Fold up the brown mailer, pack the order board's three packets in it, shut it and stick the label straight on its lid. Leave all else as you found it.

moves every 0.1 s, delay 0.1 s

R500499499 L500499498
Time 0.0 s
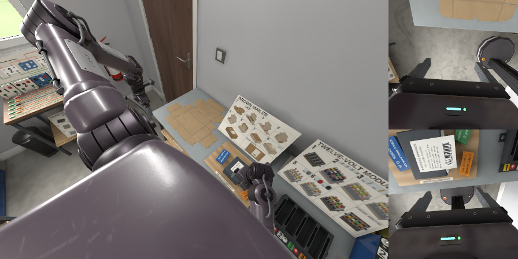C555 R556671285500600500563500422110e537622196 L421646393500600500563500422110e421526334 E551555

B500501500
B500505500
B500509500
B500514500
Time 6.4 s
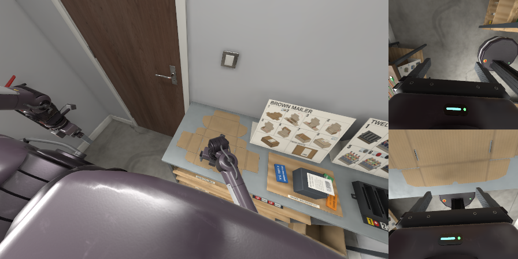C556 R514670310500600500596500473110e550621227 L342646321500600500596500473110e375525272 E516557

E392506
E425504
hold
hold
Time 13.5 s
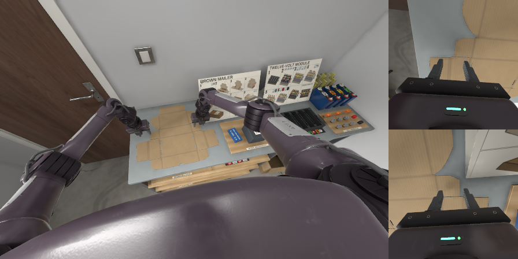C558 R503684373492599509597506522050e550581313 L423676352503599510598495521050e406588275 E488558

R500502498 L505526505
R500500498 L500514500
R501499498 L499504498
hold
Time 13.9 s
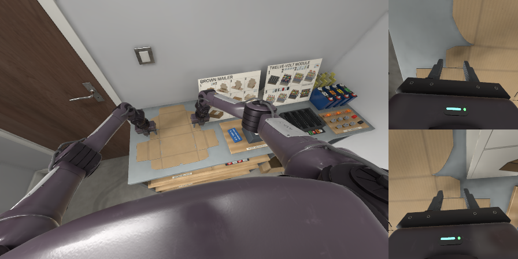C558 R503685373492599509597506522050e549582313 L426685356503599511598495521050e412589278 E488558

hold
hold
hold
R500498497 L500498497
L501497496
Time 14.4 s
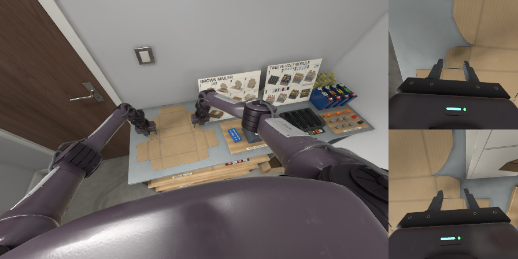C558 R503685373492599509597506522050e549582313 L426685356503599511598494521050e411589278 E488558

R501498497
hold
hold
hold
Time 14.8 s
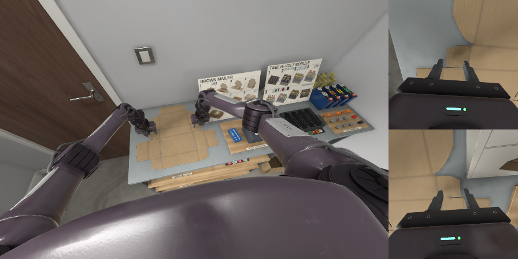C558 R503685373492599509597506522050e550582313 L426685355503599511598494521050e411589277 E488558

R500507498 L501507498
R500514497 L501514498
R500514497 L501514497
R500509498 L501509498
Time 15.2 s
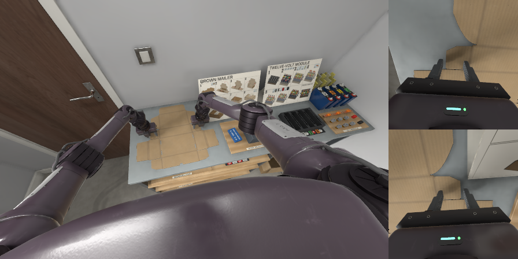C558 R503689373492599509597506522050e546583312 L426689355503599511598494521050e413590278 E488558

R497503497 L505504499
R494502496 L508501499
R491501495 L510501500
R490501494 L510500500
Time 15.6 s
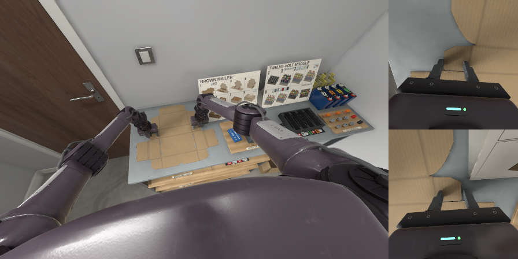C558 R501691373493599509597505522050e541584312 L427691356503599511598495521050e416590280 E488558

R493500495
R493499495 L507498500
R493497495 L507496500
R493495495 L507495500
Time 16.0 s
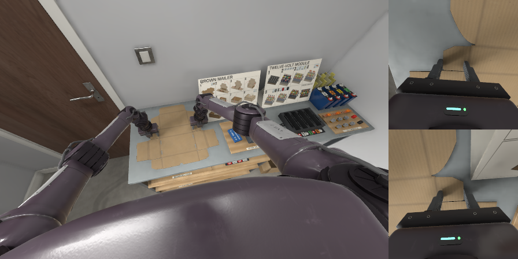C558 R501691373493599509597505522051e541584312 L428691356502599511598496521051e416590280 E488558

R493493495 L507493500
R493491496 L507490499501500498500
R493490495 L508489499
R493489495 L508490499
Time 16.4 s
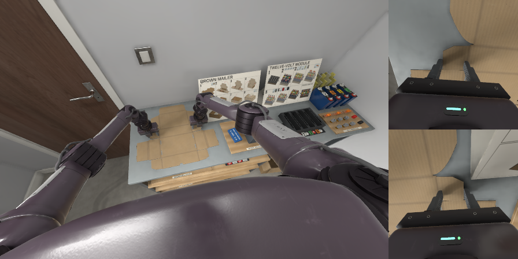C558 R501688373494599510598504522052e544583312 L428688356502599511598496522052e414590278 E488558

R492489495 L509490499
R492488494 L510489499
R491487490499499504500 L512487496501501497500
R490485486498499505500e514496501 L515485492502501495500
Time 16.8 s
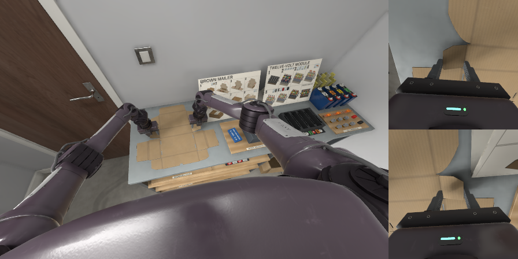C558 R500684371493599509597505522052e549582313 L430684355502599511598495521052e412590277 E488558

R487484480498500507500e519497501 L520484487502500493500
R485483476498500508500 L523484483501501491500
R483485471498499510500 L527485481501501490500
R481488468497498511500 L530488480502501489500
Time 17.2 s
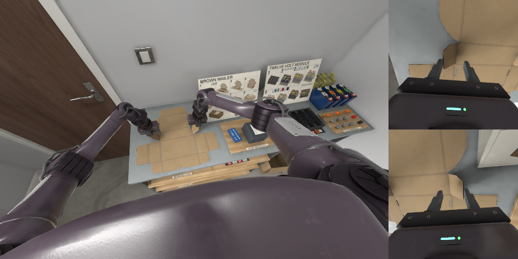C558 R495676364484598508596514523051e560581313 L437676350512598514597486520051e405593271 E488558

R479492468496499512500 L532493480502501488500
R479497469496499512500 L532498481502501488500
R479503474497499512500 L529504485502501488500
R479509480497499511500 L526509491502501489500
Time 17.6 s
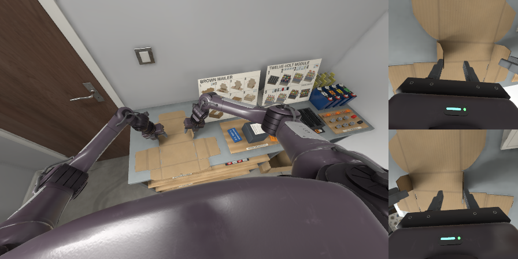C558 R488673354470595504593528524050e566584311 L449674344525595517594472518050e402597265 E488558

R483517485497499509500 L520513497502501490500
R489524489496499508500 L515516500501501491500
R490517496498499507500 L510515501501501494500
R494515497 L507515500
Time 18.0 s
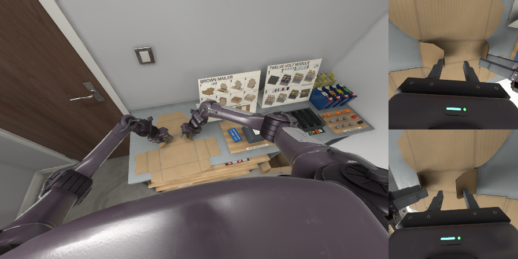C558 R481680349458591500588541524050e567589307 L457679343538591518590459516050e405600261 E488558

R496513497 L504514499
R498511498 L502511499
R500506498
L500501499
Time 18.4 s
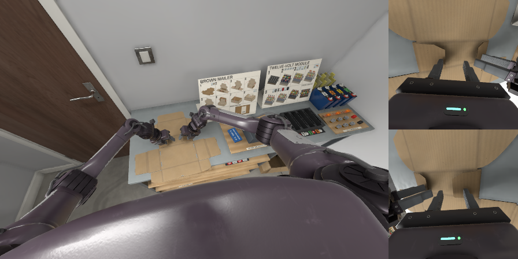C558 R479685348456590500587542524050e563591306 L458685343539590518589458515049e407602262 E488558

hold
hold
R504487500501501498500e503492506 L498489499500499502500
R508473500502501495460 L495477498499500505500
R515462495504501490460 L490467496499504509500
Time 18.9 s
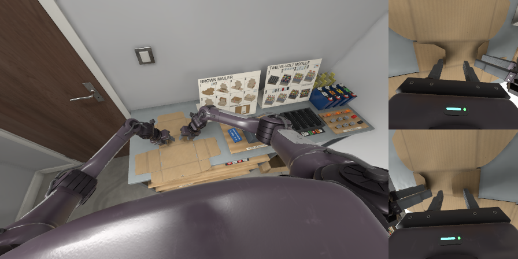C558 R480682348459591501589540524050e566588307 L457682343537591518590460516050e406601261 E488558

R522462486506501486460 L487464494500509513520
R523476469508501490500 L491473492503521513500
R520492452509501496460 L497487491505533510500
R516503443510501499472e534505480 L501495491506539507500
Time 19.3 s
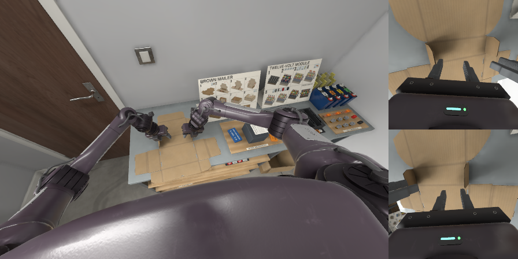C558 R489670339473596511594524525020e579586305 L453670341525596514597476493062e402596265 E488558

R511506442510500501500e528505480 L503498492507540506536
R505510442509500501500e521508480 L504502493507540505500
R501512443509500501500e514509482 L506504494507539504500
R499512447509500502500e508508486 L508506496507537502500
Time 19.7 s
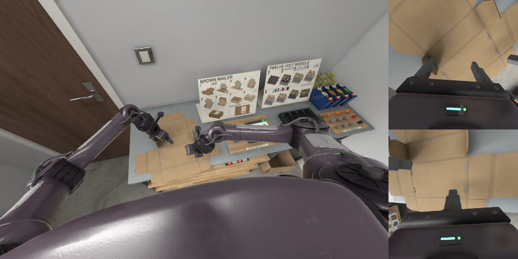C558 R492673314472593525594521528000e588589296 L454670338523597509576488436104e401592269 E488558

R498512450508500502500e501506494 L510509497506535502500
R498513453508500502500e489505504 L510514498506531502500
R498515455508501502500e474506513 L510521499506528501500
R500519464506501501500e467508515 L507525498505522500500
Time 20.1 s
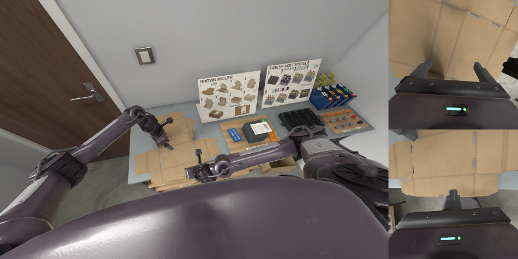C558 R492678295470589535593519530000e587591296 L458674337524597507541496409105e403591271 E488558

R501523481 L503524499
R501520493502500500500 L501519499501502500500
R501510497 L501509499
R500502498
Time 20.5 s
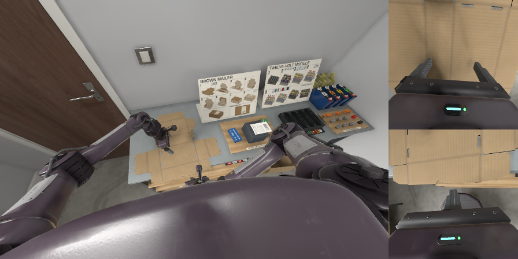C558 R492687286470586540593518531000e577594299 L460685337525597506522500402105e407593273 E488558

hold
hold
hold
hold
R500501500 L499499500
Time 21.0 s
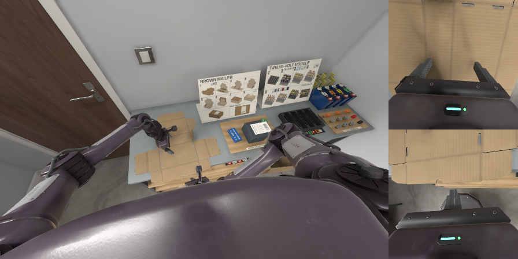C558 R492687285470586541593518531000e576595299 L460685337525597506522500402105e407593273 E488558

hold
hold
hold
R499500500 L498500499
R498500501500499500500 L496500500500499500500
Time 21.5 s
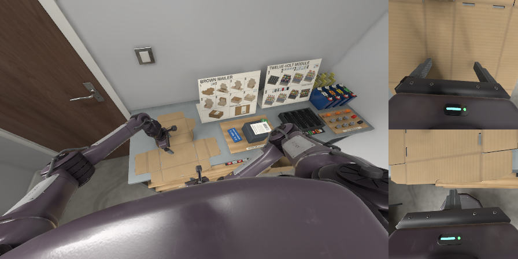C558 R492688286470586540593518531000e576595299 L460685337525597506522500402105e407593273 E488558

R498501502500498500500 L494501500500498500500
R498502502500498500500 L494501499500498500500
R499508501 L497505499
R499514501 L500509499
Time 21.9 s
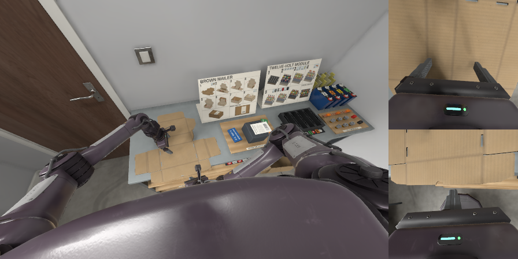C558 R491688287469586540593518533000e576595299 L458686338525597506524500403105e406593272 E488558

R500518501 L501510499
R500517502 L500509499
R499511504e497502500 L500507499
R498504507 L500506498
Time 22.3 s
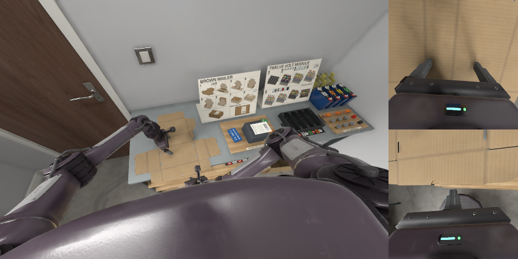C558 R491696288469586540593518533000e575598297 L457690338525597506524500403105e408594272 E488558

R497500508 L500507498
R498498508 L500509498
R499496507
R499493506
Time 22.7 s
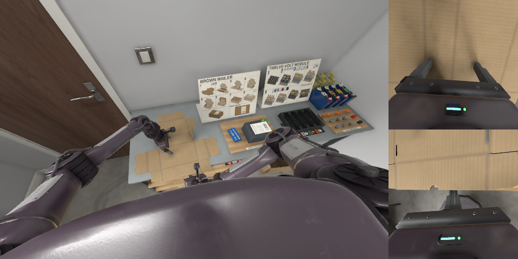C558 R490696292469586540593518533000e574597298 L457690339526596506524500403105e409594274 E488558

R499490505
R498487506
R498485508
R497483509e506492504 L500509498
